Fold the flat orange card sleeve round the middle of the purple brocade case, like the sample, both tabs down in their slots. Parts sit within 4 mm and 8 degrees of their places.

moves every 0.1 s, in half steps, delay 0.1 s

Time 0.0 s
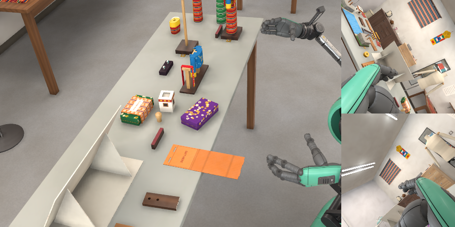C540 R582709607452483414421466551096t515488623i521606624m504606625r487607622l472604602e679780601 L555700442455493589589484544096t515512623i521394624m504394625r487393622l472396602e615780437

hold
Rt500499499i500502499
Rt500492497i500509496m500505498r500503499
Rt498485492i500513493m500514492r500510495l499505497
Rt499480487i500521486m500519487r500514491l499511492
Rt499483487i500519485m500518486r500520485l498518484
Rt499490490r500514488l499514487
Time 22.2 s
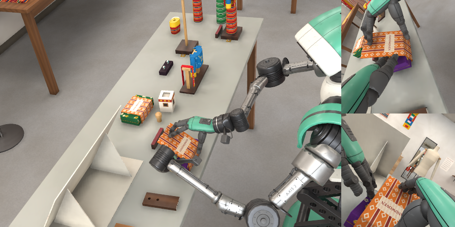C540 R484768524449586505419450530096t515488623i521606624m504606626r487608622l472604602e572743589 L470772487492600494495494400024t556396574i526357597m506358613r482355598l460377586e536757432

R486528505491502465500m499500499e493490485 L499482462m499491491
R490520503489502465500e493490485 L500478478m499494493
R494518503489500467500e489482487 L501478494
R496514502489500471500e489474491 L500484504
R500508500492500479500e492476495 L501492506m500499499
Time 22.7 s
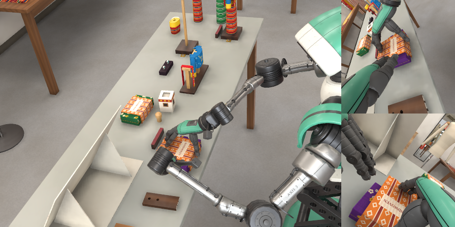C540 R482775525479598497408481534096t515488623i521606624m504607625r487607622l472604602e570740584 L470767480492600494495494400029t556396574i527357597m505347602r482355598l460377586e537754428

R500504500495500486500m500500501e494482497
hold
R500502500500500498500m500499501
hold
Rm501498501
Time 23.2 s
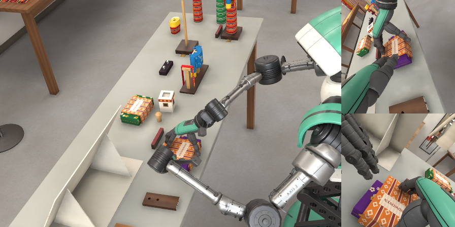C540 R482776525487599494407490535096t515488623i521606624m503608625r487607622l472604602e568736583 L470766481492600494495494400029t556396574i527357597m505347602r482355598l460377586e536754429

R500504500500500498500t500497498i500503498m501501499r500503498l500504497 L502500502
R494506503497502488500m501502498r500504498e495486492 L511498511
R488510503492502481500r500503498e490474483 L520496520500502500500
R484516503492504479500t500493496i500507496m500507496r500507496l500504497e490474479 L514500523500504500500
R484522501492504481500t500495498i500504498r500504498l499506496e490478475 L504504520500506500500
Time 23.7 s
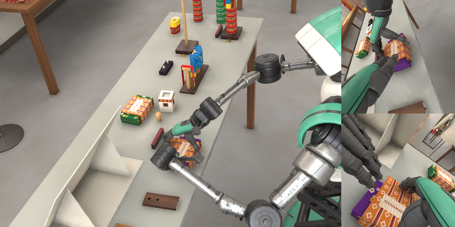C540 R480777525496599491407500536096t515485621i521609622m504611623r487610620l473605602e567733582 L473766484492600494494494400029t556396574i527357597m505347602r482355598l460377586e537754429

R486524503492504483500t500492496i500509494m500510493r500508495l499511492e492486475 L497506516
R488518503495502486500i500505497m500505497r500503498l500504497e496490478 L497506516500504500500
R494512501495502490500t502492495i500510493m500509493r500507494l500506495 L500508518
R498508498495502492500t501498499i500502499m500498502r501500500l500497502 L500508518500502500500
R502504498497502494500t500501500m500490506r500499500l499494504 L499508514
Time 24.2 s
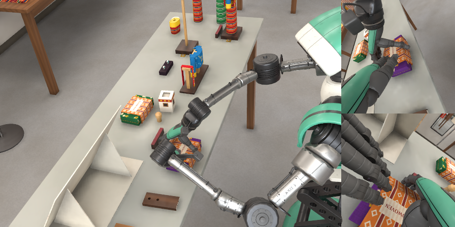C540 R478781526508599485409514539096t516474615i521621615m504623615r487621613l473613596e565729576 L473768488492600494491493401029t556396574i527357597m505347602r482355598l460377586e535755432

R504498500t499501500i500498501m500488508r500499500l499495504 L501510512
R506494497t499502500i500498501m500491505r500499500 L503512510
R506492497t499508503i500496502m500502497l500503498 L503510508
R508490497t500516506i500492503m500501497 L500508504
R508490497500500502500t501520507i500490504m500499498r500499501 L500508500
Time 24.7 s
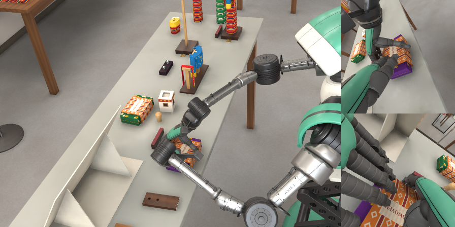C540 R479781525510598484409515539096t515477616i521619616m504617619r488620613l472610599e565729575 L473771491492600494490493401029t556396574i527357597m505347602r482355598l460377586e535756433

R508490499500500504500t501516506m500495501r500498501 L502508500
R508492499502500504500i499491504l500499500 L502506500
R506494499i499492503 Lm500501501
R504494498500500502500i499493503m500498501 Lm500501502
Rt500504501l499501500 L500504500
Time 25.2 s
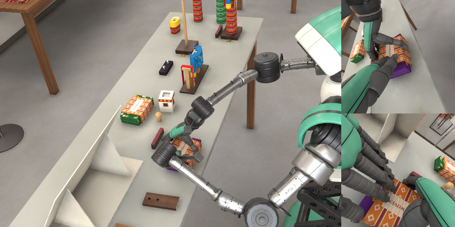C540 R481779525507599486409513540096t515491622i521611619m504613619r488618614l473608600e565729577 L473772491492600495490494401030t556396574i527357597m505346600r482355598l460377586e536757433

Rt500505501i500494503m500497502l499500500 L500502500
Rt500506501
Rt500506501i500494502m500497502l500498501 Lm500501501
Rt500507501i500494502m500497501l500498501
Ri500494502m500497501l500498501 Lm500500499
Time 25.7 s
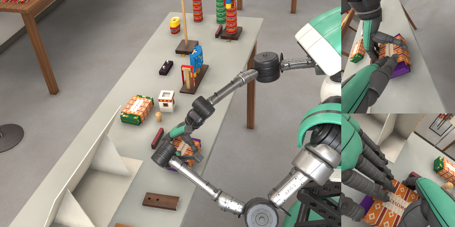C540 R481779525507599486409512539096t515494623i521607622m504609622r488618614l472607600e566729578 L473772491492600494490494401030t556396574i527357597m504346602r482355598l460377586e536757433

Rm500498501l500499501 Lm500501500
Rt501505501i500495502l500499501 Lm501501501
Rt501505502i500494503m500495503l500498501
Rt500504503i500496503m500496503l500498501 Lm500500501
Rt500501502i500499501m500498502r500501500
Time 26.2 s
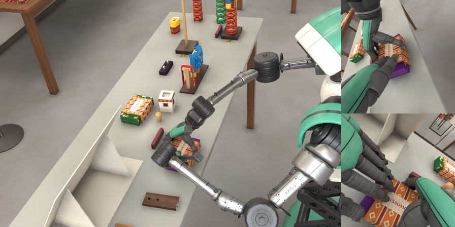C540 R481779525507599486409512539093t515496624i521603624m504604624r488618614l472604602e566729578 L473772491492600494490493401029t556396574i527357597m504347602r482355598l460377586e536757433

Rt500501501i500498501m500499501l500503498
Rt501501501i500498501 Lm500500499
Rt500501500i500499500 Lm500499499
R502502498t500501500i500499500m500499500l500499501 L500508498m500500499
R506502497i500499500m500501500 L500520496
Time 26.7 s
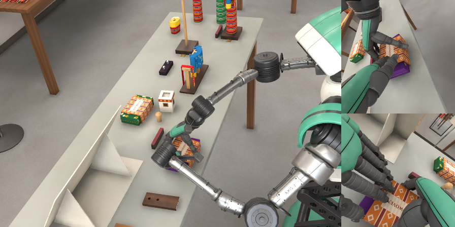C540 R481778525507599485409512539096t515488623i521604625m504604626r488619614l472607600e566729578 L473773491492600494490493401030t556396574i527357597m504346601r482355598l460377586e536757433

Rt500504502i500502500m500502500r500501499l500499501 L499526494m500501501
Ri500501500m499500500r500499501 L499530492m499501502
Rt500499500m500493500r500493505l500496503 L499522492
R498502502t500508502i500494502m500497500r500488508l500494504 L500516496m499504505
R496502502t501525504i500485504m500493501r500484506
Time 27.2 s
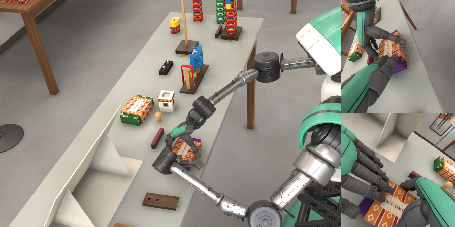C540 R482778524507599485409512539096t515488623i521605625m504604625r488616617l472604603e566729578 L473777490492600496490496401033t556396574i527354594m505341595r482355598l460377586e538759432

R496502500t501542503i499478504m500490501r500486503 L498512500m499505507
Rt501542502i499478504m500489501 Li500503504m499506508
R498504500t501543501i499476503m500485500r500495500l500499500 L500510498m500507509r500500499
Ri500475502m500487500r500493501l500496502 Li501504505m501509511
Rt501542501 Li502505506m501510511r500500499
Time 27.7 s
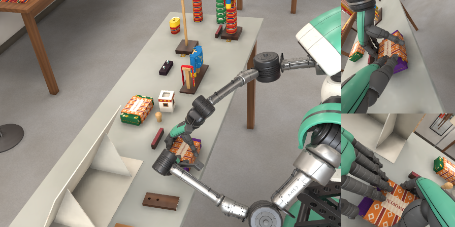C540 R481778524507599485409512539090t515494625i521600626m504598626r488599621l473598606e566729578 L473778490492600498491497400034t556396574i525354594m503341595r482355597l460377586e538759432

Ri500479502m500492500r500494501l500496502 Lm501510512r500500501
R498506500 Li502505506m502511512r500500501
L500514496i502505506m502511512
L500518496i502505506m502512513
Li503505506m502514515
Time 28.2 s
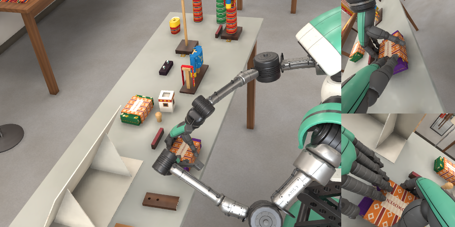C540 R481778525507599485409513539090t516494625i521598626m504598626r488598622l473597606e566729578 L473777490492600498491497400032t556396574i526355595m503343597r482355598l460377586e538759432

L500518496i503505505m502515516
hold
Rt499542501l499497501 Lm502516517
Rt499538502i499482502 Li502506506m502516517
Rt499517502i500492501m500497500r500498500l500499501 L502510496i502506507m502515516
Rt500501500i500501500m500501500r500501500l500501500 L502500498m502517517
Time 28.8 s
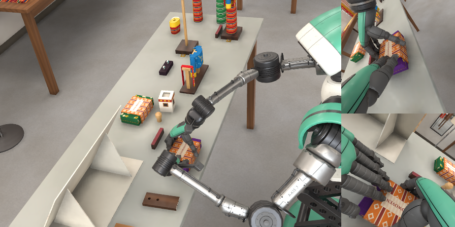C540 R481778525507599485409513539090t516493625i521598626m504598626r488597622l472597606e566729578 L472778490492600499491499400032t556396574i527356596m504343598r482355598l460377586e539759432

R500504500t500499500 L500496500m502518517
Rt500499500i500502500m500502500r500502500l500502499 L500494500i502504504m502517516
Rt500499500i500501500m500503500r500503500 L502496500i501503503
Ri500502500m500504500r500504500l499503499 L500498498i500500499
Rt501500500 L500506496i499496496m502511510
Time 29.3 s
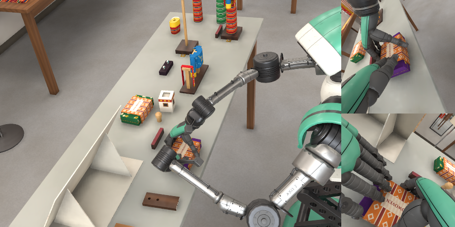C540 R481779525507599486409512539096t516489623i521602625m504600626r488600622l473599605e566729578 L473775491492600497490496401025t556396574i529362602m504350606r482355598l460377586e537758432

Rt501500500m500501500 L499514494i498495495m501511509
Rt500501500 L501522492m501510509
L501528490i499499498m501510508
L499530490m501509508
Rt500499500i500497501 L499530492m501510509
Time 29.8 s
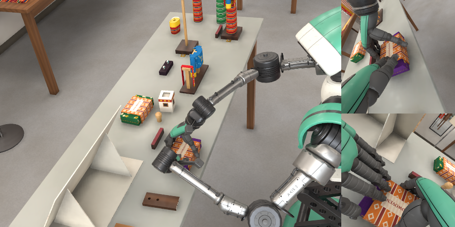C540 R481779525507599486409512539096t516490623i521604625m504603626r488603622l472601604e566729578 L473776490491600498490497401029t556396574i527357598m504348603r482355598l460377586e538759432

L499528494
Li500501502
Rt500501500 L502512502i500501502m501513514
Ri499496501 L503500506i500501502
L501490510m501513514
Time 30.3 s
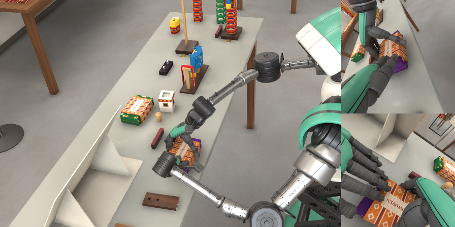C540 R481779525507599486409512540096t516489623i521604625m504603626r488603622l472601604e566729578 L472777490491600500490499400031t556396574i527356596m504344599r482355598l460377586e539759431

L501484510m501513513
L501484506
L500484500m501510509
L502488498m500504504
Lm500501501
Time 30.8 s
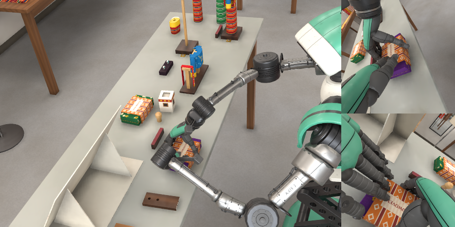C540 R481779525507599486409512539096t516489623i521602625m504603626r488603622l472601604e566729578 L473773491492600496490495401025t556396574i527356597m505356611r482355598l460377586e536757433

R500500500i500499500 Lm500497498
Lm500496496
Ri501499500 L500500500m500495494
Lm499493492
Rt500501500i501498500 Lm499493493
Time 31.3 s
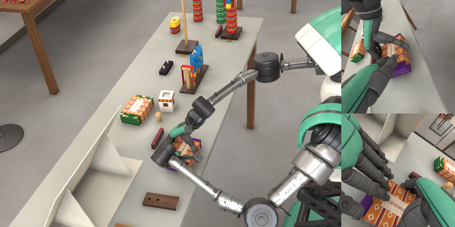C540 R481779524507599486409512539096t516489623i521601625m504603626r488603622l472601604e566729578 L473772491492600494490493401026t556396574i527356597m505354609r482355598l460377586e536757433

Ri500497501
Ri500496501
Rt500501500i499495502
Lm500500499
Rt500503500i499494501
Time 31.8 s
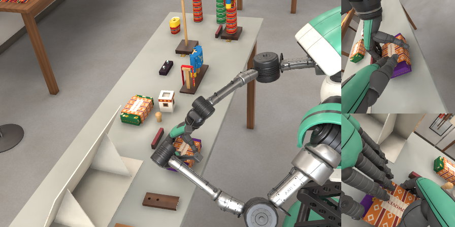C540 R481779525507599486409512540096t516489623i521599626m504603626r488603622l472601604e566729578 L473772491492600494490493401030t556396574i527356597m504347602r482355598l460377586e536757433

Rt500505501 Lm500500499
Ri500495501
hold
Ri500496501
hold
hold
hold
Ri500495501
hold
hold
Ri500495501
hold
hold
hold
Ri500494501
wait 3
Ri499494501
hold
hold
Ri500493501
hold
hold
Ri500493501
Ri499492502
hold
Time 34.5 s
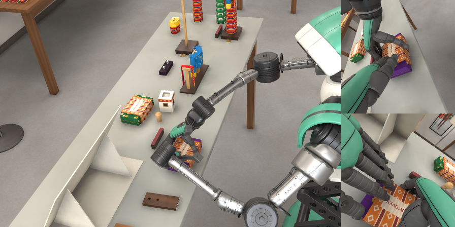C540 R481779524507599486409512539095t516490623i521596626m504603626r488603622l472601604e566729578 L473772491492600494490493401030t556396574i527356597m504347601r482355598l460377586e536757433

R500498500i499492501m500501500 L500496500
Rt500500501i500498500m500506498r500507498l500506496 L500490500
R502492500i500502500 L500480496
R502480500i500505499r500506499e498480502 L499470488
R502462502i500506498e497462508 L496464472
